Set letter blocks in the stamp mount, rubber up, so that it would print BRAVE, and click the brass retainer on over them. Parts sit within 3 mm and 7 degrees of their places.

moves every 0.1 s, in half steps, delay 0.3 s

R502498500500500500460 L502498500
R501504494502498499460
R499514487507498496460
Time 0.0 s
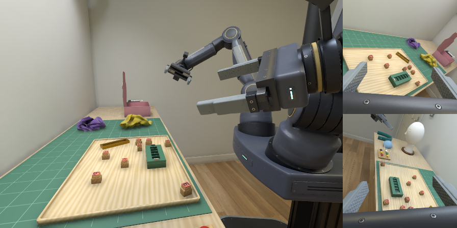C511 R503498452489526404410457499110e577446493 L515505326421523557544456578110e595436336

R496532472516494492460
R494552457529492484460 L502500499
R489570442540488481460
R488582433548488481467
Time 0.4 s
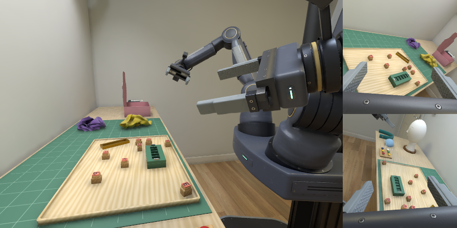C511 R502500451490529405409459497086e576446493 L515505326421523557544456578110e595436336

R486588431552490482500
R484590430553492484500
R484590432552494490500
R484590432553494494500
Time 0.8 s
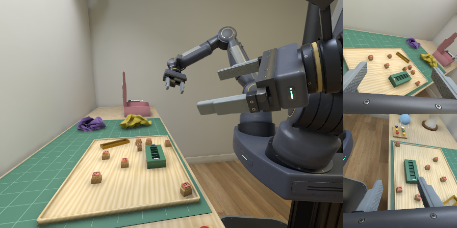C511 R500515438504556417405475479051e569447490 L515505326421523557544456578110e595436336

R485590437550496496500
R484592440548496499500
R485590451540498504500
R489584462532498506500
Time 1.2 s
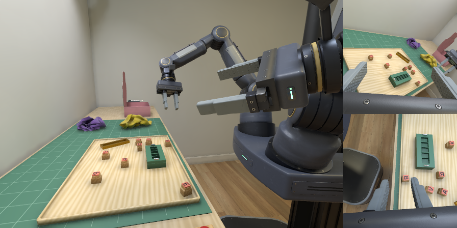C511 R496534424512581443406492468037e556448480 L515505326421523557544456578110e595436336

R493568478519500505500
R496546491
R500524498
R501508502500500500500
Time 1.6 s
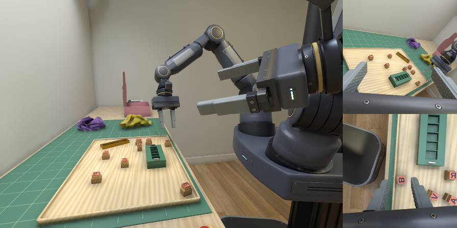C511 R493552415512594467406500465037e545452465 L515505326421523557544456578110e595436336

hold
hold
R502498500
hold
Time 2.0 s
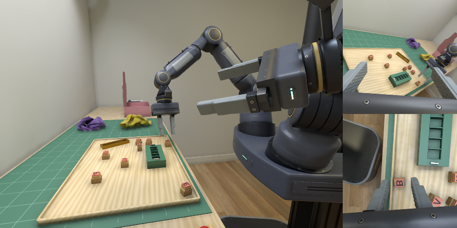C511 R493557414512594469406500466037e542454462 L516505326421523557544456578110e595436336

hold
R504496501
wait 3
R501504502500502500500
R503512503
R503522503
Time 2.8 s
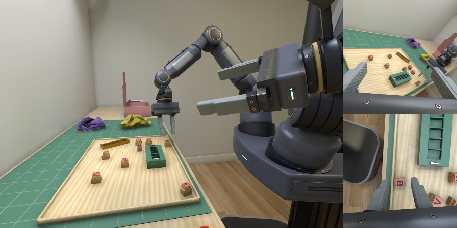C511 R493557414512594468406500465037e542454462 L515505326421523557544456578110e595436336

R504530501500502500500
R502534500
R502532500
R501524502
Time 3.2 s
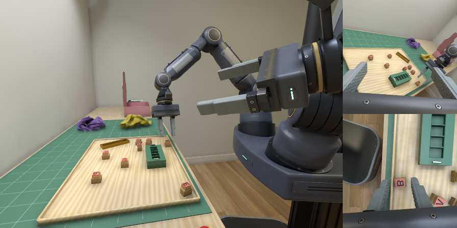C511 R493560414511594468406500466037e541455461 L516505326421523557544456578110e595436336

R501516502500500500477
R502508500
hold
R502500500
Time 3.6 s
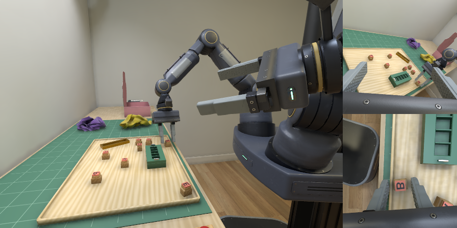C511 R494566414511594468406500467037e538458461 L515505326421523557544456578110e595436336

hold
hold
hold
hold
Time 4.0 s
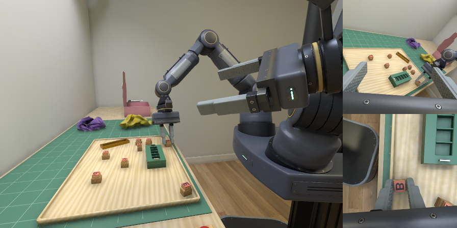C511 R494567414511594468406500467023e537458461 L515505326421523557544456578110e595436336

R501488502
R500474500
R496452493
R488436481500504500500
R470444454500508500500
R454464429500512500500
R451492422500514500500
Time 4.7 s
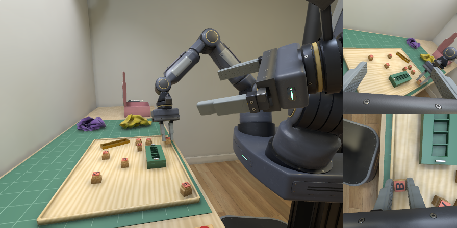C511 R493562414511594468405500467023e540456461 L515505326421523557544456578110e595436336

R457506432500514502500
R471516458
R485518478498504501500
R497512495
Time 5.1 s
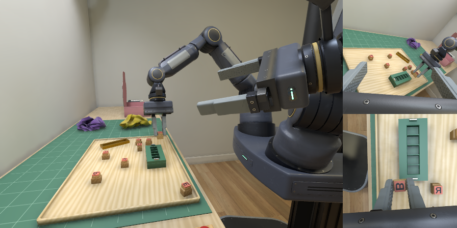C511 R485555401509594468403501474023e538458452 L515505326421523557544456578110e595436336

hold
R501498502
hold
R502500500
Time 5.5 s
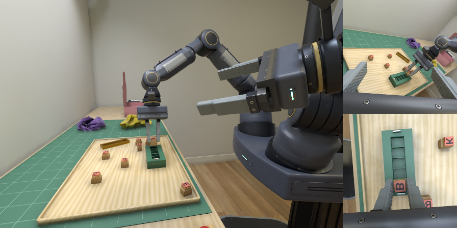C511 R481558395507594467402500478023e535461448 L515505326421523557544456578110e595436336

R501506502500502500500
R501512502
R503516503500502500500
R503518503
R501516502
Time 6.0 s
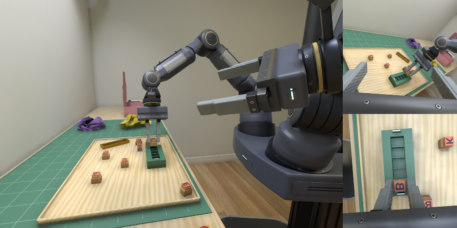C511 R481559395507594467402500479023e534461448 L515505326421523557544456578110e595436336

R502512500
hold
hold
R502500500500500500514
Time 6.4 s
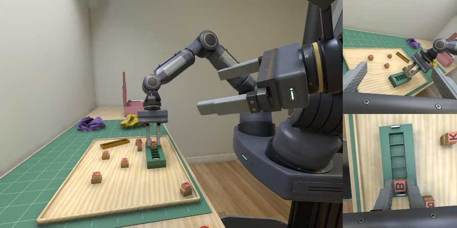C511 R481562396507594467402500480023e533463448 L515505326421523557544456578110e595436336

hold
hold
hold
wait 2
R501494502
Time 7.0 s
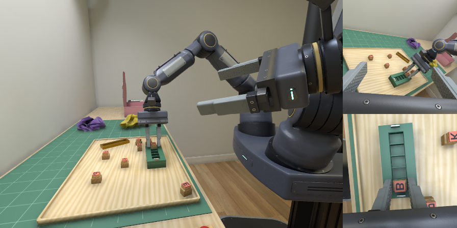C511 R481563396507594467402500480033e533463447 L515505326421523557544456578110e595436336

R501482502
R500468502499494506500
R495458503498480516500
R488462507498464526500
R481476510499450537500
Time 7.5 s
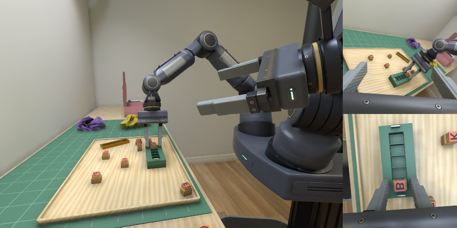C511 R481562396507594467402500480037e533463448 L515505326421523557544456578110e595436336

R477490511504442542500
R479496511508440545500
R476498513512438544500
R478502515519438542500
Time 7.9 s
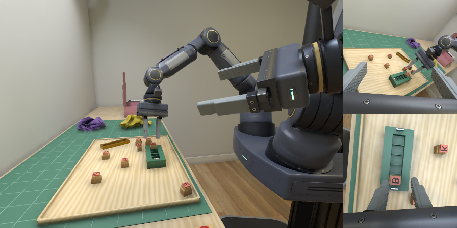C511 R478555397498594467411484458037e537459451 L516505326421523557544456578110e595436336

R478502513523440539500
R480502514526442537500
R480502516531442534500e500500492
R480504516536440529500
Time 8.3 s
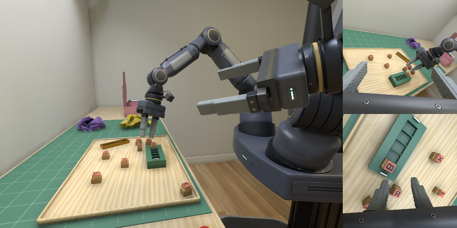C511 R473555399483594470445466423037e538458454 L515505326421523557544456578110e595436336

R480506514537444524500
R482506514536450519500
R489504512530460513500
R494500509518474509500
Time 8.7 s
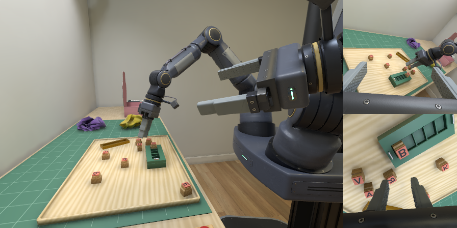C511 R469556402471594481491477403037e538457452 L516505326421523557544456578110e595436336

R497500505511486505500
hold
hold
R501498502500500500500
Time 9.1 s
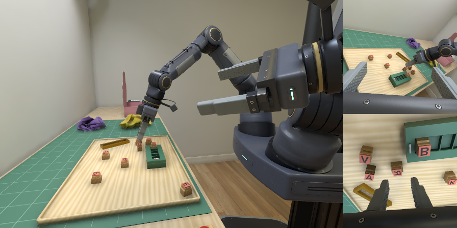C511 R466557404466593491521498402037e538458448 L515505326421523557544456578110e595436336

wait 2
R502504500
R501512502500502500500
R501522502
R501528502500502500500
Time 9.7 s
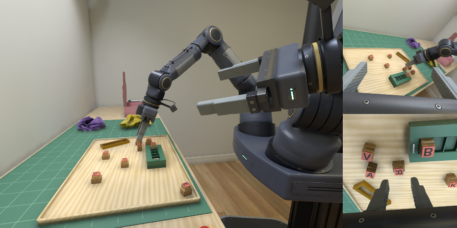C511 R465557404465593492523500403037e538458448 L515505326421523557544456578110e595436336

R501532502500502500500
R501532502
R504524501
R504514501
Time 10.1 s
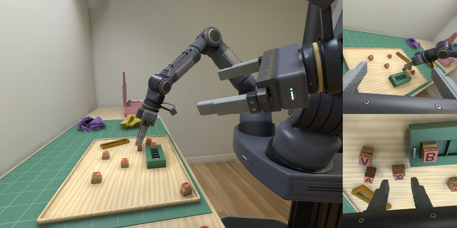C511 R465561404465593492522500402037e536460446 L515505326421523557544456578110e595436336

R502506500
R501502502
hold
R501498502500500500477
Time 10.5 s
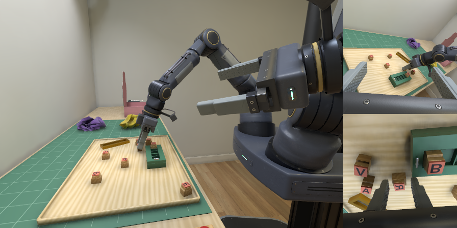C511 R465567404465593493521500402037e535462444 L515505326421523557544456578110e595436336

hold
R502500500
hold
hold
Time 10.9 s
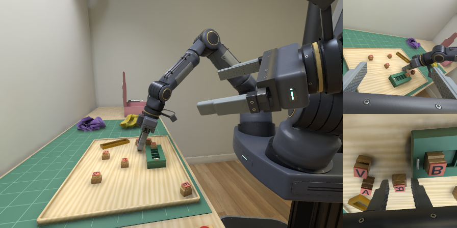C511 R465567404465593493521500402036e535462444 L515505326421523557544456578110e595436336

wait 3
R501490502
R502474500
R504448499498506500500
R507432496498516501500
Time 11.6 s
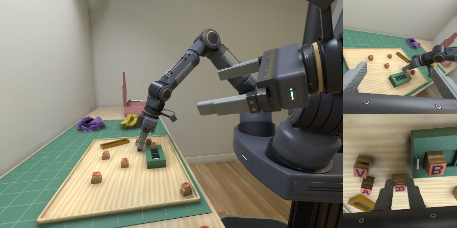C511 R465567404465593493521500402023e535462444 L515505326421523557544456578110e595436336

R513436491500538502500
R520454486500560500500
R525472481500570500500
R525482481500572500500
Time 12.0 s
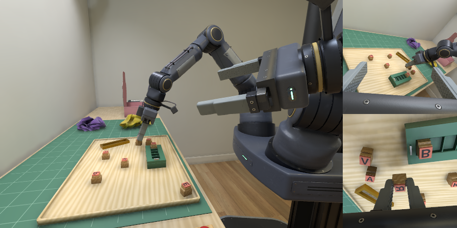C511 R466557404464593495514500401023e538458445 L515505326421523557544456578110e595436336

R527492482500572500500
R527496482500572500500
R529498482500572500500
R529498480500572500500
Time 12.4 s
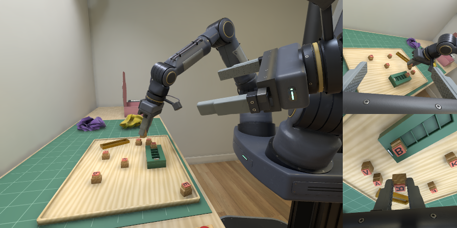C511 R471551400466593512466500406023e545455432 L516505326421523557544456578110e595436336

R529500480500572500500e499528454
R529504480500570500500
R527506482500564502500
R524508485500554502500
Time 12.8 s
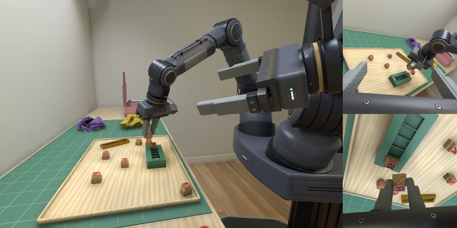C511 R476551396477593528424500435023e548459419 L515505326421523557544456578110e595436336

R517510490500540500500
R512512495498524500500
hold
R504502501
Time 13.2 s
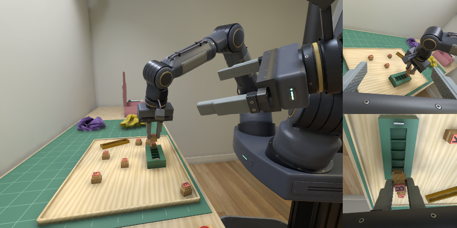C511 R481553392490593535404500473023e547465412 L515505326421523557544456578110e595435336

R502500500500500500500
hold
hold
hold
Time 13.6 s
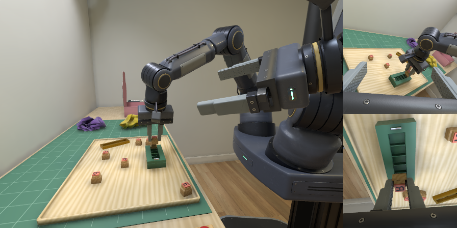C511 R482554391493593535402500480023e546467410 L516505326421523557544456578110e595435336

hold
R499504504
R499512504
R499524504
R501528502
R501528502
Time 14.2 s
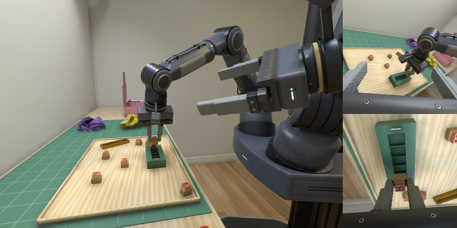C511 R482555392493593535402500480023e546467410 L516505326421523557544456578110e595435336

R502520500
R502514500
R502510499
hold
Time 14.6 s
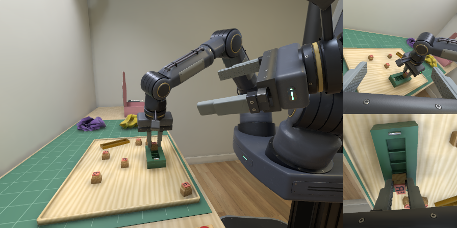C511 R482561392493593535402500480023e545469409 L515505326421523557544456578110e595436336

R502500500
hold
hold
R502500500500500500514
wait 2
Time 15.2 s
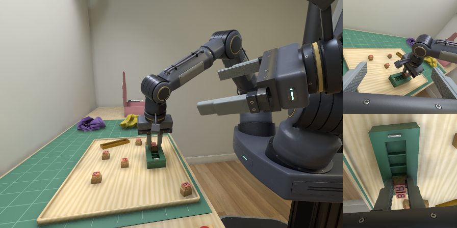C511 R482563392493593535402500480023e544470408 L515505326421523557544456578110e595436336

hold
hold
hold
R502492500
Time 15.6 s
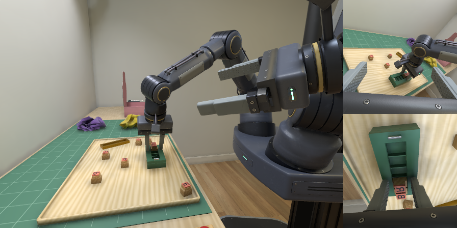C511 R482563392493593535402500480037e544471408 L515505326421523557544456578110e595436336

R502482500
R496466507496500507500
R485452521491504518500
R471456534482508533495
R458474547467510541500
R451492556451512540500
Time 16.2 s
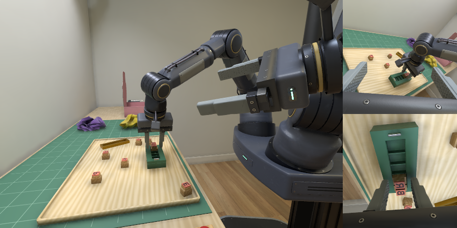C511 R481560392492593535402499480037e545469409 L515505326421523557544456578110e595436336

R453504558438514526500
R455510557433516506500
R460510554435514486500
R464508553445514472500
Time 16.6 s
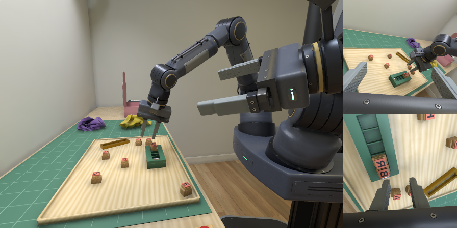C511 R473554400470594516405471490032e551456420 L516505326421523557544456578110e595436336

R472506549458512463500
R480506538472508464500
R487504528484504473500
R496502516492502484500
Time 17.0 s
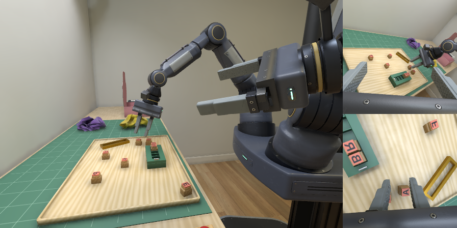C511 R465556412475594478404477514032e539456449 L515505326421523557544456578110e595436336

hold
hold
hold
R502502500
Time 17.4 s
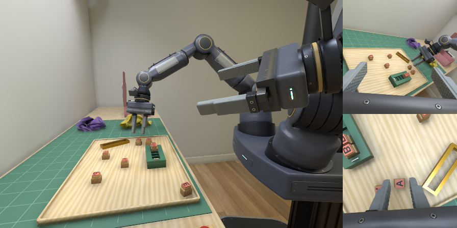C511 R461557418492593465402499520032e532464458 L515505326421523557544456578110e595436336

R502508500
R502516500
R502520500
R502524500
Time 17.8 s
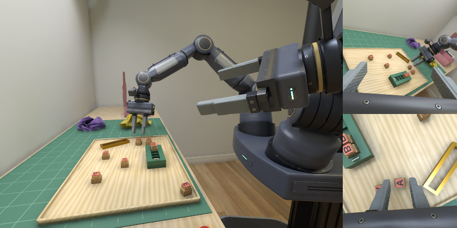C511 R462558418493593465402500520032e532464458 L516505326421523557544456578110e595436336

R502524500
R501524502
R501524502
R501518502
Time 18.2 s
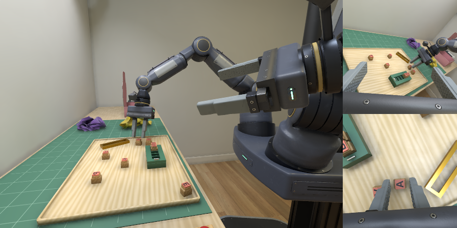C511 R462562417493593465402500520032e530466458 L515505326421523557544456578110e595436336

R502510500500500500482
R502504500
R502502500
R502500500
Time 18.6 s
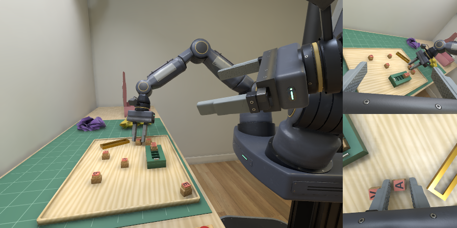C511 R462567418493593465402500520032e528468458 L515505326421523557544456578110e595436336

hold
hold
hold
hold
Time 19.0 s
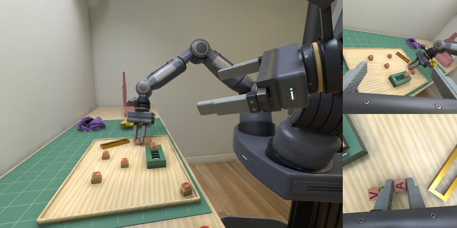C511 R462568418493593465402500520023e528469458 L515505326421523557544456578110e595436336

R502486500
R502470500500498500500
R505448497500488500500
R510434492500474500500
R516440483500450500500
R522462477500430500500e487520503
R525480473500422500500e476532496
